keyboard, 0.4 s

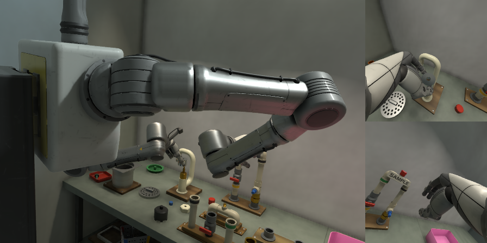R 285 342 952, 53 77 36, 64 -64 43, 37, tips 14 24 134, 26 77 136, 7 77 135, -11 44 71. L 39 456 1169, 60 79 12, 20 0 -98, 21, tips 14 -24 134, 17 -73 135, 7 -48 67, -12 -47 60. Base. Camera 633, 2 23 97, 100 -9 0

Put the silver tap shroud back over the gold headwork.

R> x1 L> d9 f30 w9 x15 thumb 1 1 0
